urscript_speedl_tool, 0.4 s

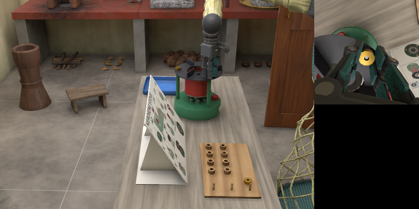R 226 703 1628, 0 100 0, -67 0 -74, 25. Camera 943, -1 47 88, 100 2 0

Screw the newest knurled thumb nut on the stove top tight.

speedl(in_tool([-0.003, -0.005, 0.001, 0.00, 0.00, 0.16]), a=5)
rq_move(255)
